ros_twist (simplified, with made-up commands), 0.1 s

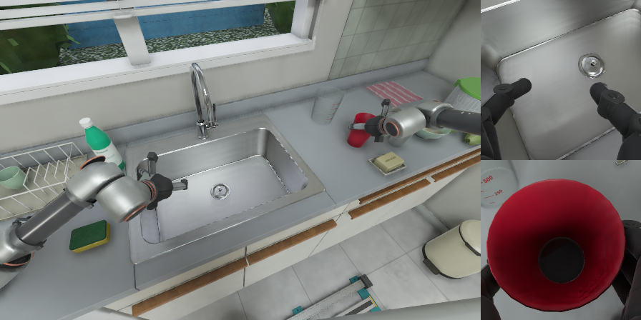R 740 -589 255, 72 -16 -67, -22 -98 1, 78, tips 0 -51 145, 23 45 147, 0 45 147, -23 41 147. L 541 168 268, 70 -16 -69, -23 -97 0, 60, tips 0 40 145, 23 -100 132, 0 -38 147, -23 -102 129. Base. Head -6 48. Camera 128 -8 806, 66 -7 -74, -11 -99 0

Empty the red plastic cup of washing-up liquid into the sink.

right_twist: {linear: {x: 0.000, y: 0.000, z: 0.000}, angular: {x: 0.00, y: 0.00, z: 0.00}}
right_gripper: {position: 0.063}
right_thumb: {thumb_x: 0.000, thumb_y: 0.000, thumb_z: 0.000}
right_index: {index_x: 0.000, index_y: 0.000, index_z: 0.000}
right_middle: {middle_x: 0.000, middle_y: 0.000, middle_z: 0.000}
right_ring: {ring_x: 0.000, ring_y: 0.000, ring_z: 0.000}
left_twist: {linear: {x: 0.000, y: 0.000, z: 0.000}, angular: {x: 0.00, y: 0.00, z: 0.00}}
left_gripper: {position: 0.060}
left_thumb: {thumb_x: 0.000, thumb_y: 0.000, thumb_z: 0.000}
left_index: {index_x: 0.000, index_y: 0.000, index_z: 0.000}
left_middle: {middle_x: 0.000, middle_y: 0.000, middle_z: 0.000}
left_ring: {ring_x: 0.000, ring_y: 0.000, ring_z: 0.000}
cmd_vel: {linear: {x: 0.000, y: 0.000}, angular: {z: 0.00}}
head: {pan: 0.00, tilt: 0.00}
